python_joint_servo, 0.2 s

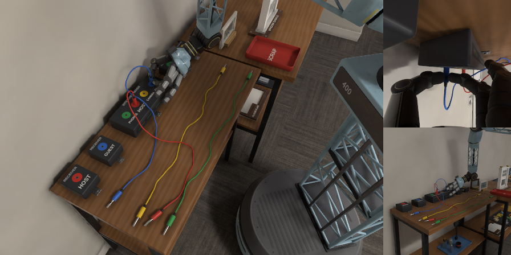R joints 46 73 -16 94 -73 -73 -71, 627 -482 72, 85 25 -46, -29 96 -1, 6, tips 0 -17 158, 30 94 176, 0 12 161, -30 94 176. Torso joints 688. Base. Camera 641 334 856, -12 -58 -81, -98 21 0
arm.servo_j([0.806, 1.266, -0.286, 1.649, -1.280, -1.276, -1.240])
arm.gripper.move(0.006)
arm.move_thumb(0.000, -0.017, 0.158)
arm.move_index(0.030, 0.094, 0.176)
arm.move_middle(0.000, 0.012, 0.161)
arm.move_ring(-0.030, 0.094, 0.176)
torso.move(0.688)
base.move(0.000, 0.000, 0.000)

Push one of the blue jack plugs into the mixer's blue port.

arm.servo_j([0.805, 1.266, -0.286, 1.650, -1.283, -1.273, -1.236])
arm.gripper.move(0.000)
arm.move_thumb(0.000, -0.017, 0.157)
arm.move_middle(0.000, 0.011, 0.161)
